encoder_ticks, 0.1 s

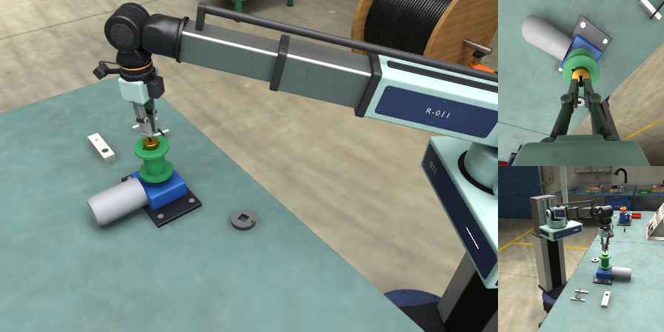R joints 10 101 147 157 0 -101 -167, 788 -129 203, 0 0 -100, -38 -92 0, 9. Torso joints 655. Base. Camera 602 641 755, -3 -75 -66, -100 5 0
2161,3197,147,157,2048,897,143,9,655,0,0,2048

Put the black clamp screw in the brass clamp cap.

2161,3191,146,156,2048,903,143,0,655,0,0,2048
